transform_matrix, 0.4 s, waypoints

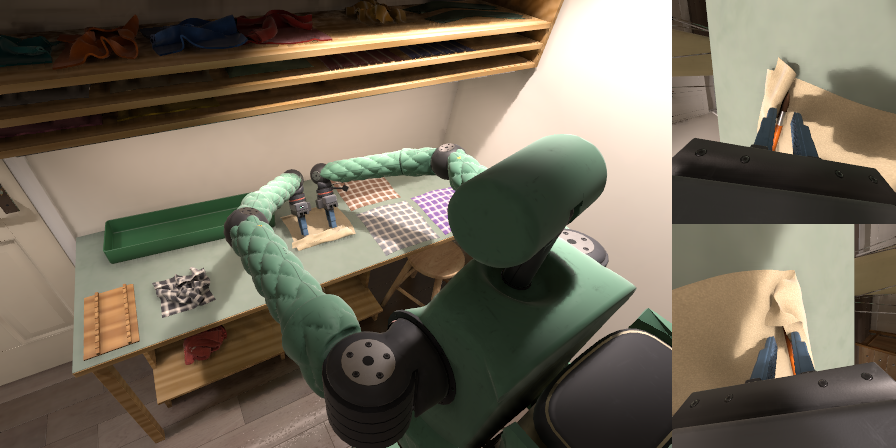R 841 -173 34, -56 6 -82, -81 13 57, 21. L 857 -53 34, -57 6 -82, 81 -13 -57, 21. Base. Camera -78 426 1045, 61 -41 -68, -52 -85 4
right matrix: -0.136 -0.814 -0.565 0.841 -0.990 0.126 0.056 -0.173 0.026 0.567 -0.823 0.034; gripper: 0.021
left matrix: 0.140 0.813 -0.566 0.857 0.990 -0.131 0.057 -0.053 -0.028 -0.568 -0.823 0.034; gripper: 0.021
base: 0.000 0.000 0.000

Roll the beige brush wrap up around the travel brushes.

right matrix: -0.140 -0.909 -0.393 0.868 -0.990 0.134 0.043 -0.176 0.014 0.395 -0.918 0.037; gripper: 0.029
left matrix: 0.145 0.908 -0.393 0.885 0.989 -0.139 0.045 -0.056 -0.014 -0.395 -0.918 0.038; gripper: 0.029
